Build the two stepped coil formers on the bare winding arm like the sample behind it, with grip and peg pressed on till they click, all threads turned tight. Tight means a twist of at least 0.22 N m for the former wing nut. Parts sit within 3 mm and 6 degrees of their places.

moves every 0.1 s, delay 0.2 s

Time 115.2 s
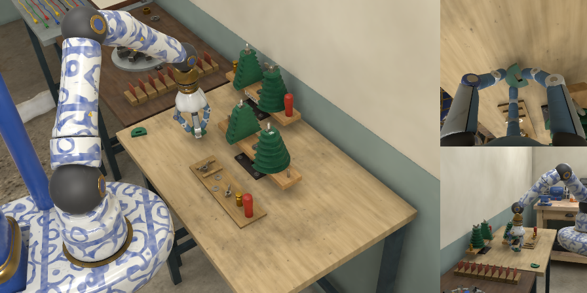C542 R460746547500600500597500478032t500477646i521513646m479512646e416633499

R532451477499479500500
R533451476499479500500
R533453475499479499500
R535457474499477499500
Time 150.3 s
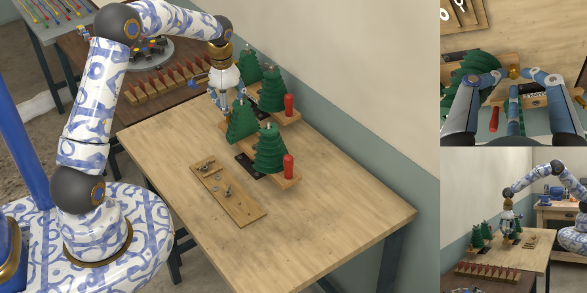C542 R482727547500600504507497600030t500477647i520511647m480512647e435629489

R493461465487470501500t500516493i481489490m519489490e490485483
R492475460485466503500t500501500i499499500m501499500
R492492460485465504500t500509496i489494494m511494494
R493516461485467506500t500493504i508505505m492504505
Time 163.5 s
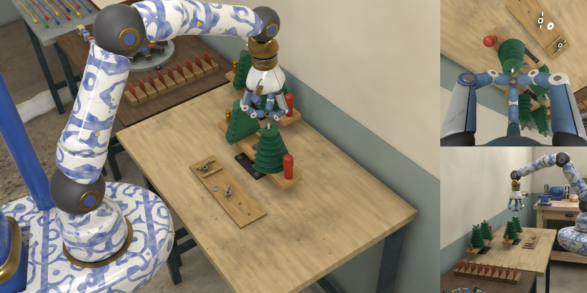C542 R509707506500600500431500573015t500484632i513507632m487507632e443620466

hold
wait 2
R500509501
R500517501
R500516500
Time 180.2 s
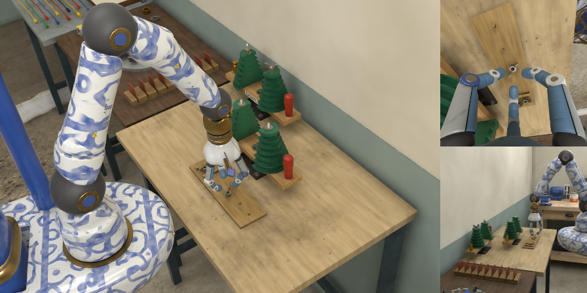C542 R480745488500600500404500527034t500475647i521512646m478513647e440617462

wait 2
R500506500
R500514500500499500500
R500519501
R500520500t500503500i499499501m503498500
R500516500t500505500i497498501m504497500
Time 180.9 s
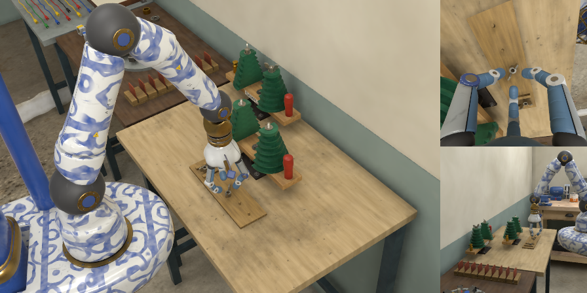C542 R480748488500600500403500526034t500475647i521512646m478513647e442618463

R500510500t500505500i496498500m505497500
Rt500505500i495497500m505497500
Rt500505500i495497500m505497500
Rt500505500i496497500m505497500
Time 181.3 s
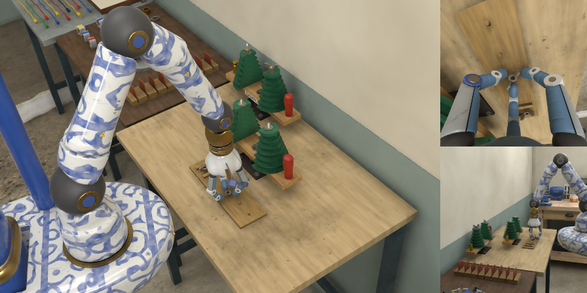C542 R480754488500600500403500526027t500479647i519511647m482510647e447621466

Rt500505500i495497500m505497500
Rt500505500i495497500m505497500
Rt500500499i495497500m501500500
Ri494496499m500500499
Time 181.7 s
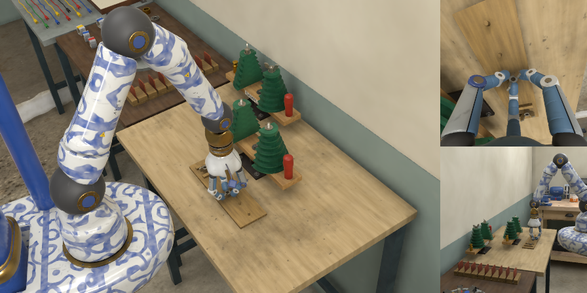C542 R480755488500600500403500526016t500484647i515508647m487508647e447621466

Rt500500499i494496499
Ri494496499
Rt500506498i494496497m508495497
R501499500t500511495i490494493m515491492
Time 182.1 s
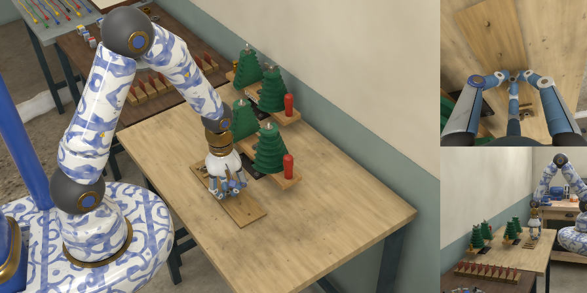C542 R480754488500600500403500526014t500483647i511507648m487508647e446621466

R502490501500499500500t500512494i488493491m517490490
R503478502500497500500t500510496i490495494m513492493
R510464507500493500500m511492493e482488489
R519453512500488500500m511491493
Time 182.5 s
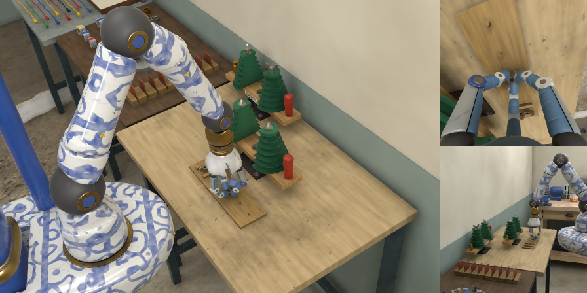C542 R480753488500600500403500525010t500485646i509505646m489507647e446620465

R524448516500484500500t500511494i488495493m513490492
R526445517500482500500t500512494i487494492m514489491
R528445518500482500500t500513493i485493491m516488490
R530448520500481500500
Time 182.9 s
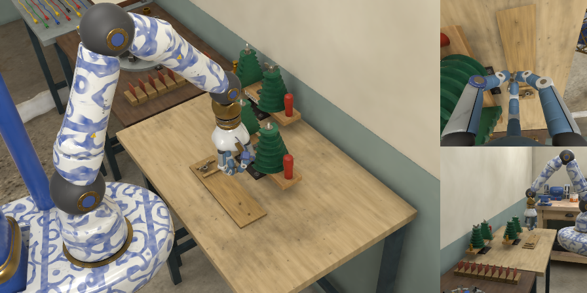C542 R487734493500600500400500509010t500485647i509505646m489507646e438616460

R532455521500479500500
R532462521500478500500m515487489
R526474517500483500500
R518484512500488500500
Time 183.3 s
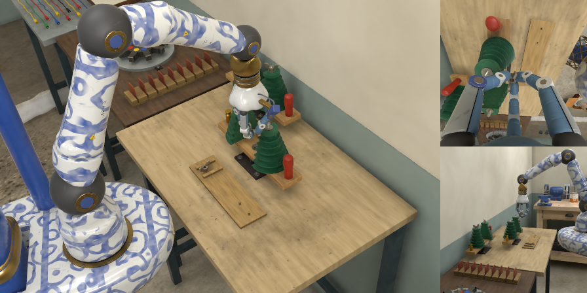C542 R502710502500600500403500476010t500485646i509505646m489507647e442617459

R510492506
hold
hold
hold
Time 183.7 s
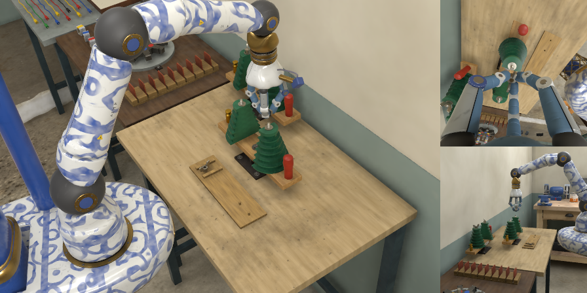C542 R509704506500600500408500462010t500485646i508505646m489507646e445619461

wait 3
R500508500502499500500i487494492
R500516499503499499500
R500516498503500499500
R500512498
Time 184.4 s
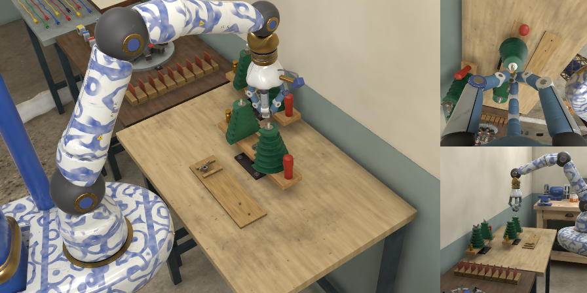C542 R509705506500600501408500461010t500485646i509505646m489507646e445619461

R500509499501500500500
R500507500
R500507500
R500507500t499513493m515486489
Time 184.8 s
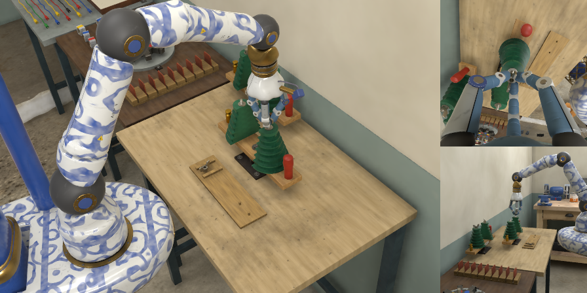C542 R509711505501600504408502461010t500485646i508505646m489507646e446619460

R500504500
hold
Rt499513493i488494493
hold
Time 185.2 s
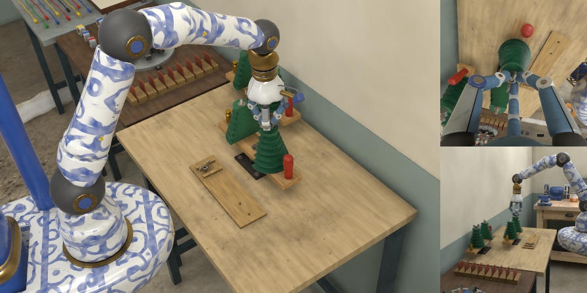C542 R509713505501600504408502461010t500485646i508505646m489506646e447619460

R500502501500502500500t499517491i483491490m519484486
R500502501500515500500t499527483i472484477m531478472e496500506
R499501501500530501500t499534475i464480465m537475460
R499501502500543501500t499534475m537474460
R499501502500552500500t499534474i467479467m535474461
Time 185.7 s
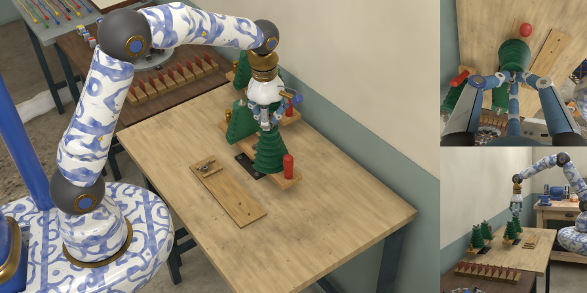C542 R509713505501600504405502470009t500485646i508505646m490507646e446619461

R499501502500556500500t499533475
R500501502500556500500t499533475
R500501502500557501500
R500501502500558501500t499526484i474482478m528478473e494503515
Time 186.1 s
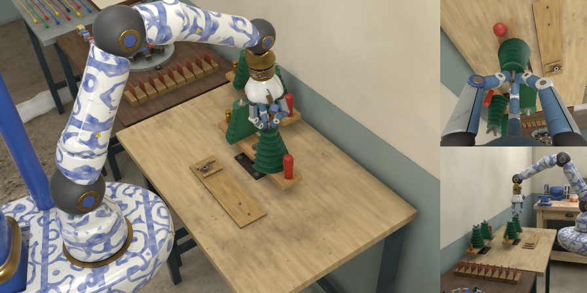C542 R509713506504600503409502540007t500485645i506506645m492507645e443619465

R501501502500557501500t500510495i490493494m511491493
R501500502500556500500t500499500i500501500m499500500
R501500502500557501500t500499500i500501500
R500499502501557501500t500499500i500502500m498500500
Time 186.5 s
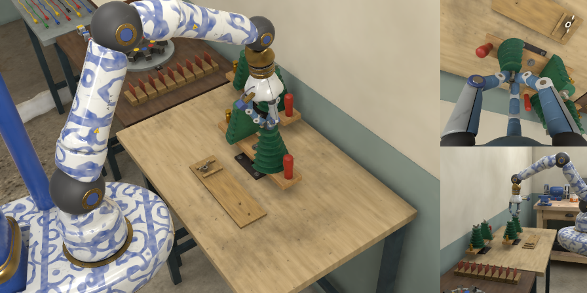C542 R509713507504600499470502595008t500485646i507506646m492507645e441620470

R500498503502557501500t500499499i501501499m498500500
R501497503502556501500m497500500e496505512
R503497502502556501500t500500499i502501500
R503497502502556500500t500501499m498498499
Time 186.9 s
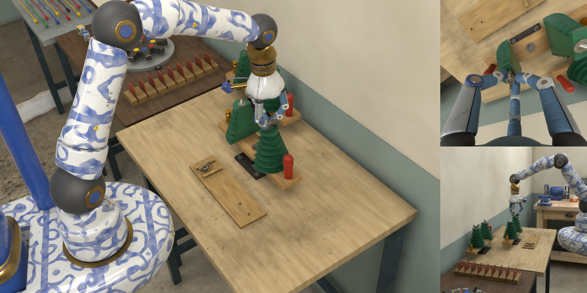C542 R509713508501600498561501580014t500481646i508507645m490510646e440623476

R503498500501556500500
R504499499501556500500
R504500498501556500500t500502499e495507513
R503500497500556500500t500503499
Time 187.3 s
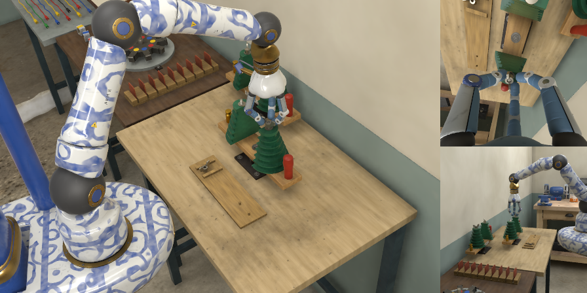C542 R510712508500600500598500518016t500480646i510508645m488510645e439624479

R502500496500556500500m500499500
R502500495500556500500
R501500495500556500500t500503499m500498500
R500500496500556500500e493507513
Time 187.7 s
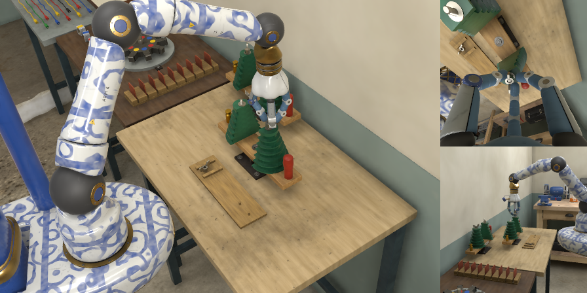C542 R512712507500600500579500438016t500480645i510508646m487510645e437627485

R499500495500556500500m500498500e492508514
R498500496500555500500t500503499e492508513
R498500497500549500500m501498500e492507512
R498500497500540500500
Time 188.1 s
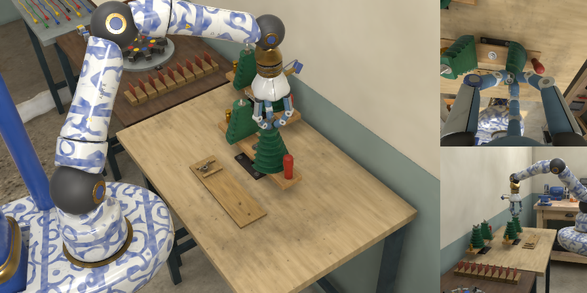C542 R511712505500600500496500400016t500481645i510508646m488509645e434631491

R499500498500523500500
hold
R500500499500501500500
hold
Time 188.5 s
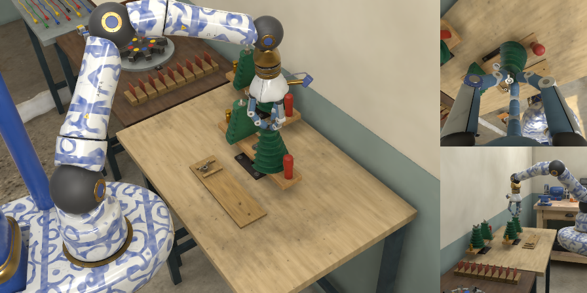C542 R511712504500600500451500413016t500481646i510508646m488509646e432632494

R500498500500499500500
R500490500500495500500
R500483500500490500500t500503498m501498499
R500485499500481500500
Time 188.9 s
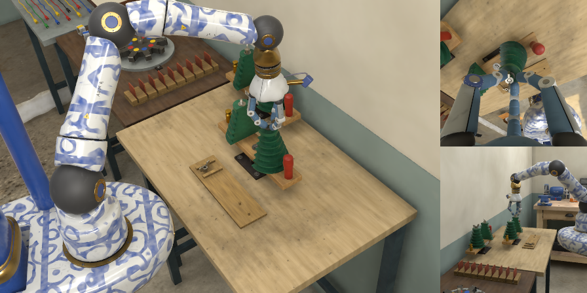C542 R511712504500600500451500413015t500481646i510508646m488509646e432632494

R500492500500471500500t500500501i503501500m498501500
R499497501500459500500t500498502i505502501m496502501
R499499501500450500500i506501501
R499500501500446500500t500499501m497501501e504493488
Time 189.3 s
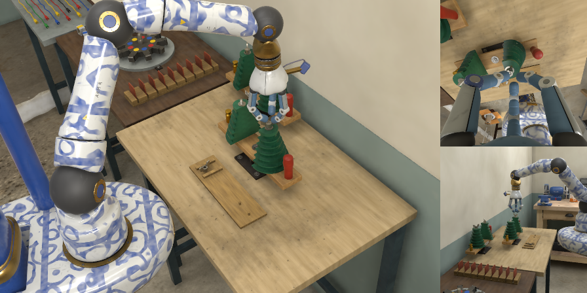C542 R511706504500600500484500401014t500483645i511508646m488508645e432629490

R499500502500445500500t500499501
R498499502500444500500
R499499501500445500500
R499500500500445500500
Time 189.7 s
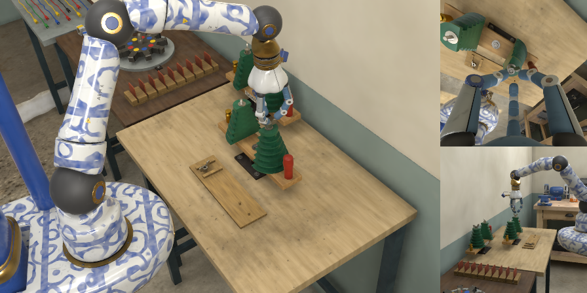C542 R510707505500600500561500421021t500481646i516509647m485509646e434625485

R499500501500445500500
R499500501500444500500e503496491
R499499501500444500500
R499500502500445500500
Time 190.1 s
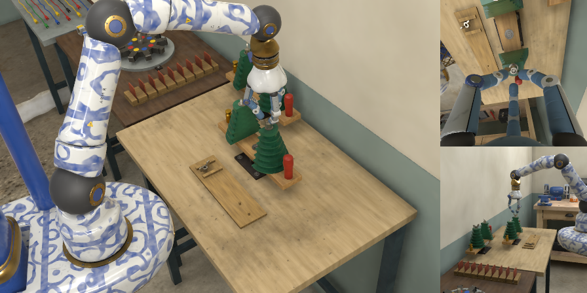C542 R510706505500600500600500492021t500481647i516509647m484509646e436622479

R499500501500445500500
R499499500500445500500
R499499501500444500500
R499500501500444500500e503498494
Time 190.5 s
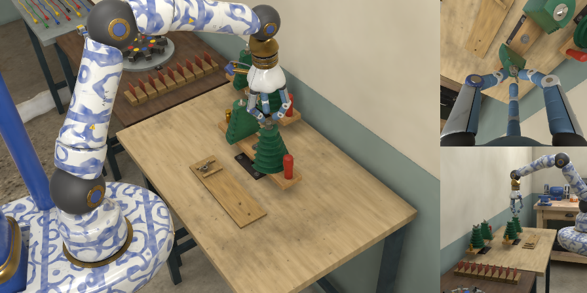C542 R509707506500600500573500569021t500481647i516509647m484509646e438621474

R499500501500445500500
R499500501500445499500
R499500501500444499500
R498500501500444500500
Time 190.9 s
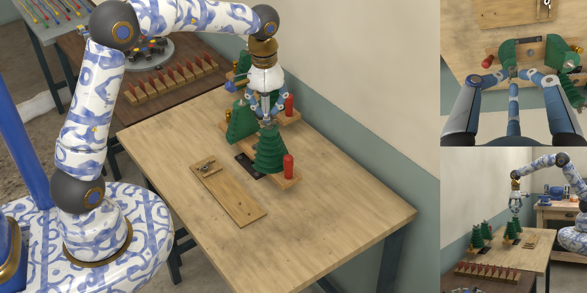C542 R509706506500600500498500600021t500481647i516509647m484509646e440620471

R499499501500445500500
R499499501500445500500
R499499501500445500500e502500496
R499500501500444499500
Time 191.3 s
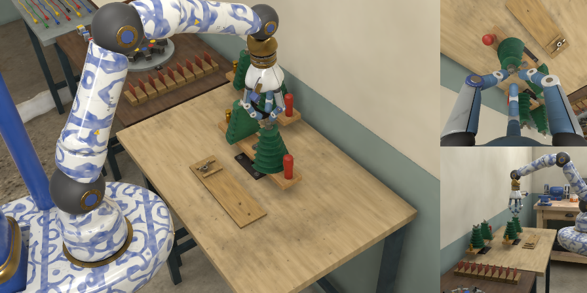C542 R508706507500600500424500565021t500481647i516509647m484509646e442619467

R499500501500446499500
R499502501500454500500
R499505501500465500500
R499512501500479500500
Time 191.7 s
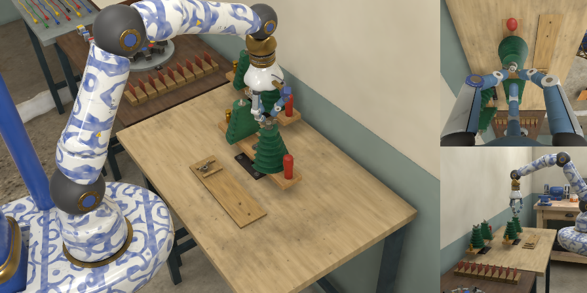C542 R508706507500600500401500490021t500481647i516509647m484509646e443619465

R500516500
R501512500500511500500
R502504502500529500500
R502500502500544500500
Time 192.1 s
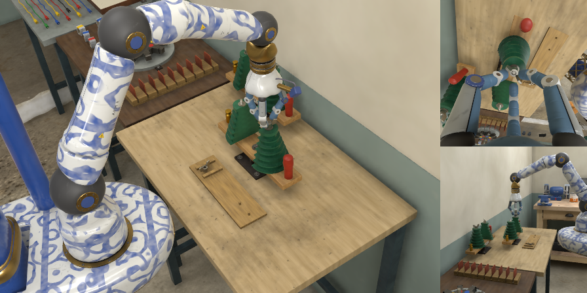C542 R508712508500600500406500466021t500481647i516509647m484509646e446620464

R503500502500552500500
R504500501500555500500e495503512
R504500500500555500500i499501500
R504500499500556500500
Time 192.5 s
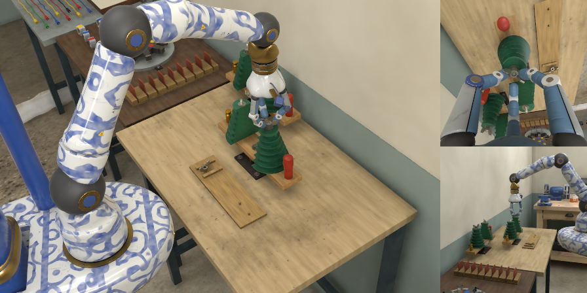C542 R509712508500600500409500542022t500481647i517509647m484509646e445621468

R505500498500556500500
R504500498500556500500
R503500497500556500500
R502500496501556500500i498501499e494502510
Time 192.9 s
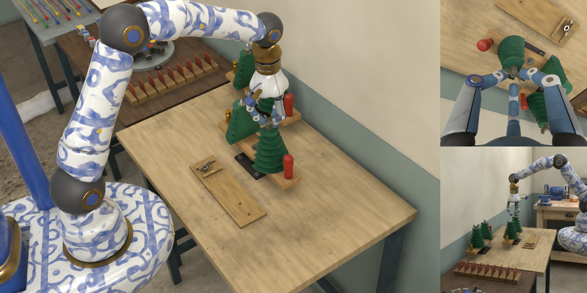C542 R511712508500600500461500592022t500481647i518509647m484509646e444622471

R501500496501556500500
R500500496500556500500i497501499
R500500496500556501500
R499500496500556500500
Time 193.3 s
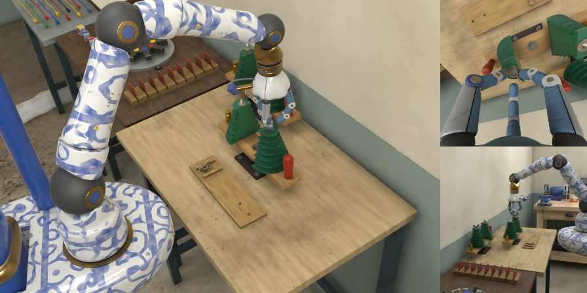C542 R512712506500600500543500590022t500481647i517510647m484509646e442623475

R498500496500556500500
R497500497500556500500t500501499i498500499e491503511
R497501497500556500500
R496500498500555500500
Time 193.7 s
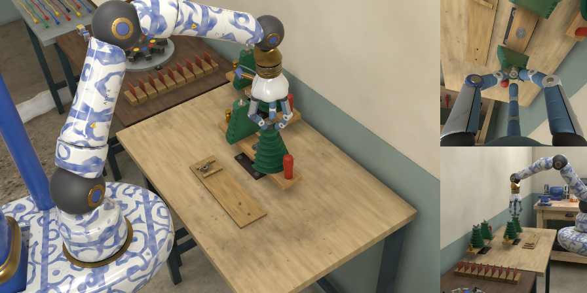C542 R511712504500600500596500527022t500481647i516510647m484509646e439624478

R496500499500556500500i499499500e490504512
R496500500500556500500e489506514
R496500501500556500500e489506514
R496500501500556500500e490507514
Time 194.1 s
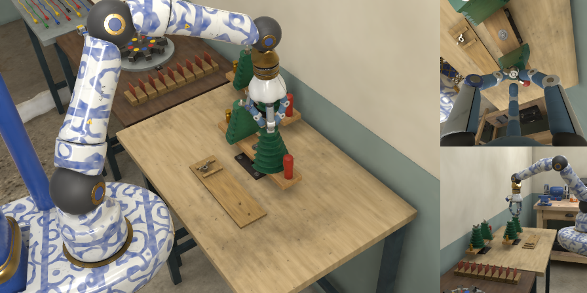C542 R509712504500600500578500438022t500481646i516510646m484509646e434626485

R496500502500555500500e490508515
R497500503500556500500t500501500e491510516
R498500504500554500500
R499500504500548500500t500501501
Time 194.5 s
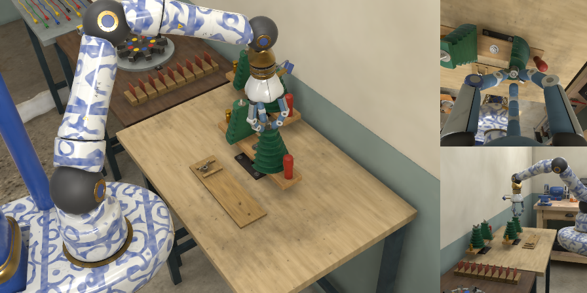C542 R508712505500600500516500401022t500481646i516510647m484509646e431628490

R499500503500540500500
R500500501500523500500i499499500
R500501500500508500500
hold
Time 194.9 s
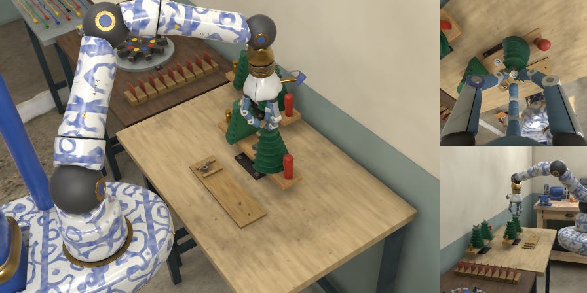C542 R507712506500600500452500412022t500481647i517510647m484509646e429632496

R500500500t500500499
R500498500500499500500
R500491500500495500500t500499499
R500483500500490500500
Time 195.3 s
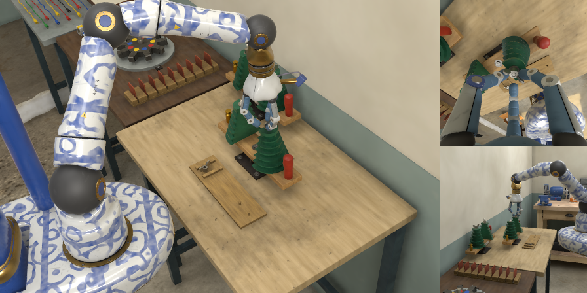C542 R507712506500600500450500413022t500481647i517509647m484509646e429633496

R500485500500481500500
R501492500500471500500e502494492
R502497500500459500500i500501500e504494491
R502499500500450500500
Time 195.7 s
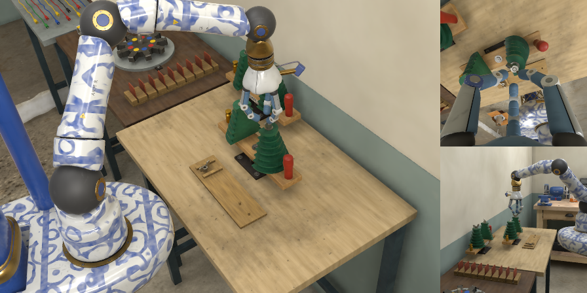C542 R507707506500600500476500403021t500481646i516509647m484509646e429630493

R501500500500445500500i501500500
R501500500500444500500i501500500
R502500500500445500500
R502499500500444500500
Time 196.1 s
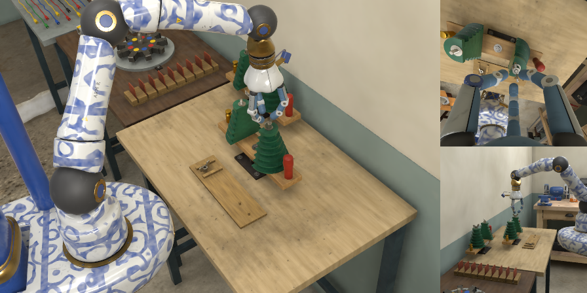C542 R508707506500600500543500410022t500481646i516509647m484509646e431627488

R502499500500445500500e506495490
R501500500500445500500
R501500501500444500500
R502499500500444500500
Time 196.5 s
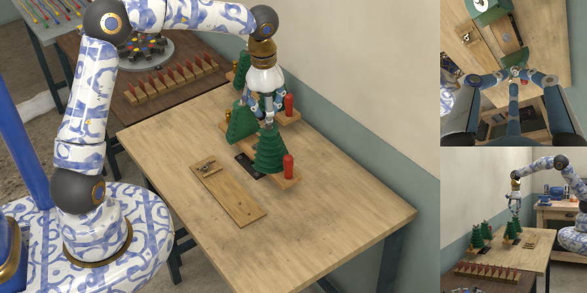C542 R509707506500600500596500471022t500481646i517510647m484509646e434624483

R502499500500444500500
R502500500500445500500
R502500500500445500500e505499493
R501500500500445500500
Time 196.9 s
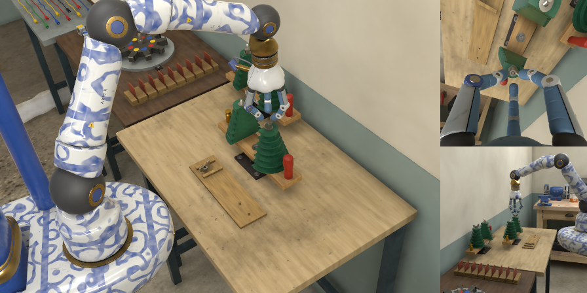C542 R509707506500600500585500552022t500481646i517510647m484509646e437622477

R501500501500444500500
R502499500500444499500
R502500500500444499500
R501500500500445500500
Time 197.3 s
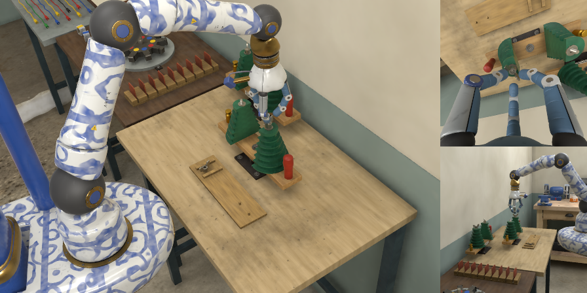C542 R510707507500600500518500598022t500481646i517510647m484509646e440621474

R501499501500445500500e505500495
R502499500500444500500
R501500501500444499500
R502500500500444499500
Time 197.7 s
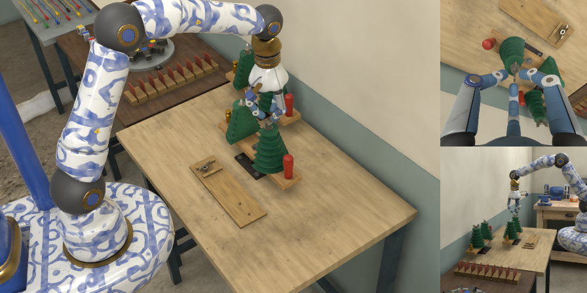C542 R511707507500600500440500580022t500481646i517510647m484509646e442621470

R501500500500445500500
R501500500500447500500
R501502500500455499500
R501504500500465499500e503501499
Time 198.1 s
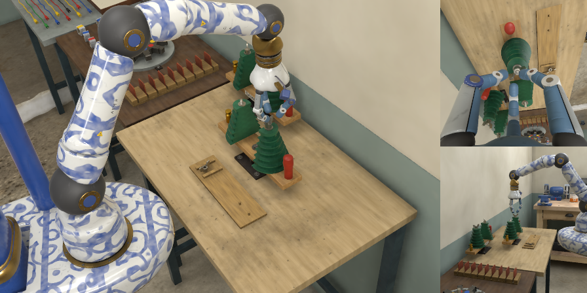C542 R511707507500600500400500508022t500481646i517510647m484509646e445621467

R500511500500478500500e503502503
R500517500
R501512499500512500500
R501504497500529500500
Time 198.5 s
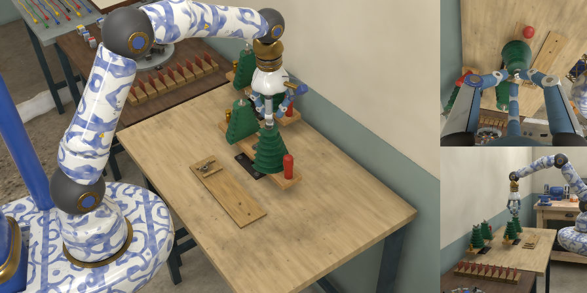C542 R512710507500600500407500465022t500481646i517510647m484509646e447621466

R500501496500543500500
R500500495500552500500
R499500496500556500500
R498500496500556500500m500499500
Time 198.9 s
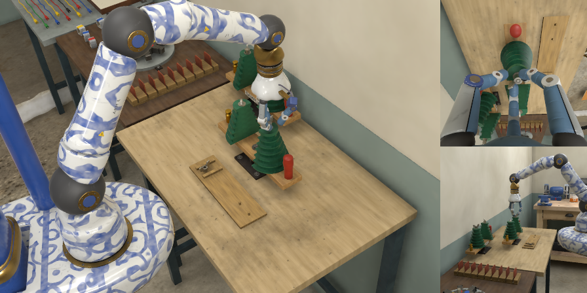C542 R512713506500600500401500512023t500481646i517509647m484510647e447622467

R497500496500555501500e491500508
R497500497500556501500i499502500m500498500
R496500498500556500500
R496500499500556500500i498502500
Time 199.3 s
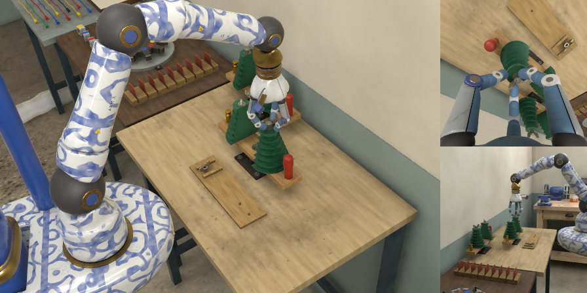C542 R511713504500600500452500588023t500481646i517508647m483511647e443621471

R496500500500556500500i498503500
R496500501500556500500e491501511
R496500501500557500500m501498499e491502512
R496500502500556501500e492503511
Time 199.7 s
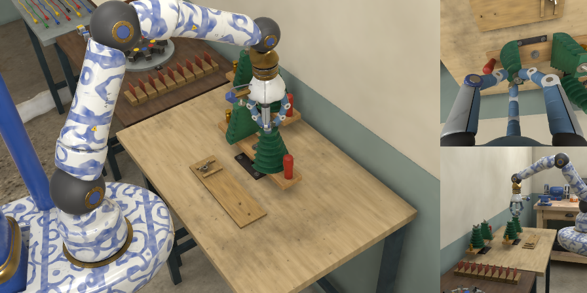C542 R509713504500600500523500597023t500481646i517509647m483510647e440621473

R497500503501556501500i498503499e492504511
R498500504500556500500
R498500504500556500500
R499500505500556500500
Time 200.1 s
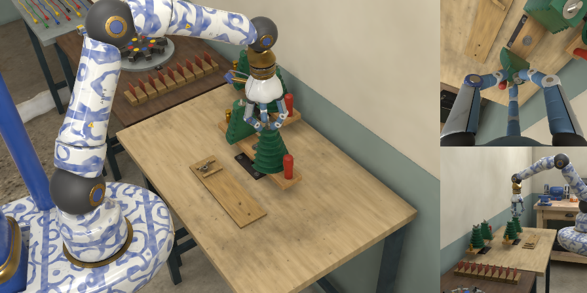C542 R507713505500600500593500537023t500481646i517509646m483509646e436623479

R500500504500556500500m501499500
R501500504500556500500e493509517
R502500504500556500500e493510518
R503500503500555500500i499502501e495511516
